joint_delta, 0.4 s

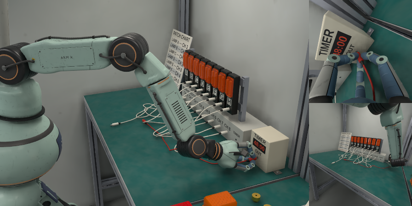R joints 33 70 76 134 46 24, 673 -318 33, 91 0 -42, -42 -1 -91, 6, tips 0 -13 143, 8 5 145, -9 4 146. Torso joints 280. Base. Camera 24 -1136 681, 32 86 -40, 94 -35 -2

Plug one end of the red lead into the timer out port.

R493514464491481519512t500519488i471484475m529485476
